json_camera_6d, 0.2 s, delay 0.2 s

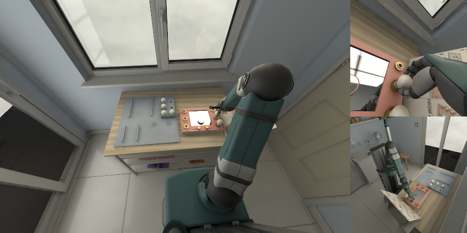R 315 -28 877, 0 61 79, 32 -75 58, 32, tips 14 21 124, 24 69 125, 6 69 125. Base. Head -5 52. Camera 1528, 0 -62 -79
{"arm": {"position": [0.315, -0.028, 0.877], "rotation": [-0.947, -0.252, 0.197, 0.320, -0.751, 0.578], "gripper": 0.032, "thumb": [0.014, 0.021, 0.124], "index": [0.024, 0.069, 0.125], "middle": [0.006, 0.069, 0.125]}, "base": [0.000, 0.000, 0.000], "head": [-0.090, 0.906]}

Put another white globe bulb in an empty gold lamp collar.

{"arm": {"position": [0.315, -0.026, 0.881], "rotation": [-0.947, -0.252, 0.198, 0.321, -0.751, 0.577], "gripper": 0.017, "thumb": [0.015, 0.036, 0.121], "index": [0.023, 0.061, 0.123], "middle": [0.006, 0.062, 0.123]}, "base": [0.000, 0.000, 0.000], "head": [-0.090, 0.906]}
